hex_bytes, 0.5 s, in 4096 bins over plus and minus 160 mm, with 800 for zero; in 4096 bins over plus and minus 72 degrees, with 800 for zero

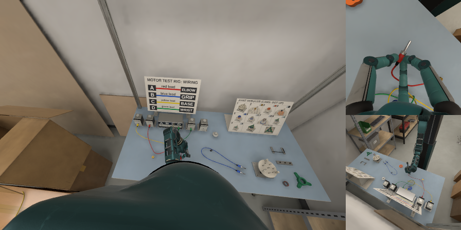R 48 848 246, -2 94 -34, -100 -1 3, 5, tips 0 -21 151, 6 3 154, -4 2 152. Base. Camera 912, 0 81 59, 100 0 0

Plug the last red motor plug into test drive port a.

8CB9F17B863A5CB9D9CC88008487D97C67E07AC8337E07AD800800800
